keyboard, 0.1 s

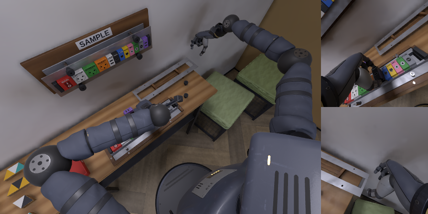R 201 607 711, -20 97 -16, -63 0 78, 36, tips 15 11 124, 15 82 125, 6 43 74, -10 40 66, -22 39 59. L -63 621 299, 0 100 1, 61 1 -79, 25, tips 15 -18 124, 14 -72 125, 7 -44 63, -10 -42 56, -22 -41 51. Base. Camera 711, -1 88 48, 100 2 0

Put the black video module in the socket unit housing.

L> f6 x16 thumb -1 0 0 little -1 -1 -1
